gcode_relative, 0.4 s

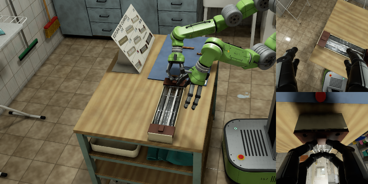R 561 59 89, 10 67 -74, -99 17 2, 21, tips 18 -19 147, 18 18 147, -18 8 143, -18 -5 143. L 505 400 273, 43 8 -90, 21 -98 1, 126, tips 18 74 147, 18 -74 147, -18 -74 147, -18 74 147. Base. Camera 527 1486 1246, 13 -75 -65, -99 -9 -10

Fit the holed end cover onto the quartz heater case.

T1 G91 G1 X0.0 Y0.3 Z-6.9 A0.0 B0.0 C0.0 S5.7
T2 G91 G1 X-0.4 Y-0.2 Z0.3
